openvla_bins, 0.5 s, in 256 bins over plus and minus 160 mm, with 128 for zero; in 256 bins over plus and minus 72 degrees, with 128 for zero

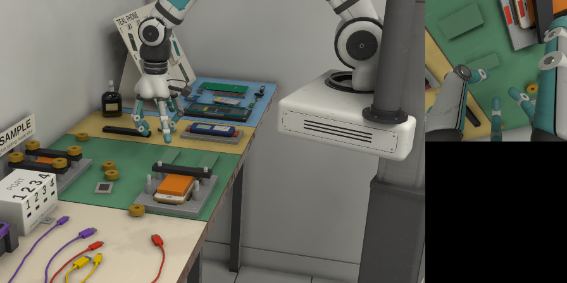R -145 -35 1568, -3 93 37, -100 -2 -2, 48, tips 0 -32 147, 111 -36 131, 19 26 147, -18 26 146, -113 -36 129. Base. Camera 654, 3 -93 -37

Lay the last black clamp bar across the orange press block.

85 95 208 125 221 165 78 128 128 128 128 128 128 128 128 128 128 128 128 128 128 128 128 128 128
